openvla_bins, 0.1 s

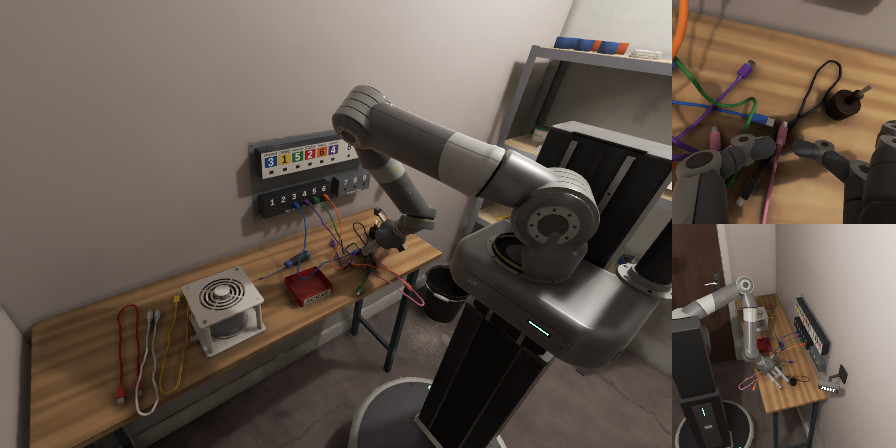R 130 82 1178, -43 37 82, 73 -39 56, 19, tips 0 -22 158, 30 123 158, 0 20 160, -30 124 158. Base. Camera 1562, 7 -83 -55

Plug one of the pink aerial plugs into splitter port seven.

126 132 131 128 128 128 32 128 128 128 128 128 128 128 128 128 128 128 128 128 128 128
